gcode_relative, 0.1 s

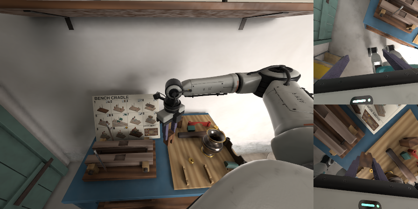R 402 -291 169, 0 -1 -100, 11 -99 1, 43. L 300 230 348, 0 0 -100, 0 -100 0, 128. Base. Head -33 35. Camera 144 -48 602, 68 -45 -58, -54 -84 0

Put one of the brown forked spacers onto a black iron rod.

T1 G91 G1 X6.6 Y22.3 Z6.4 A0.1 B-0.1 C-6.6 S33.2
